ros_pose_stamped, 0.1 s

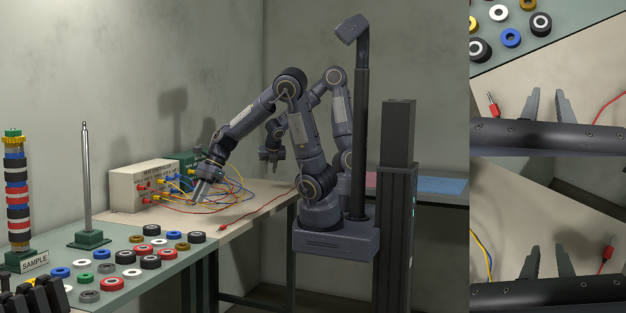R 426 -272 77, 27 -43 -86, -84 -54 0, 24. L 423 363 85, 26 44 -86, 86 -52 0, 24. Base. Camera -506 1948 526, 44 -88 -16, -90 -45 0
right_pose: {position: {x: 0.4257, y: -0.2719, z: 0.0767}, orientation: {x: 0.846, y: -0.464, z: 0.230, w: 0.125}}
right_gripper: {position: 0.0239}
left_pose: {position: {x: 0.4228, y: 0.3628, z: 0.0851}, orientation: {x: -0.840, y: -0.474, z: -0.229, w: 0.132}}
left_gripper: {position: 0.0239}
base: {forward: 0.0000, left: 0.0000, turn_left: 0.000}

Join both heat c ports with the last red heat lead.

right_pose: {position: {x: 0.3822, y: -0.2942, z: 0.0700}, orientation: {x: 0.792, y: -0.552, z: 0.214, w: 0.150}}
left_pose: {position: {x: 0.3784, y: 0.3713, z: 0.0757}, orientation: {x: -0.782, y: -0.565, z: -0.212, w: 0.154}}
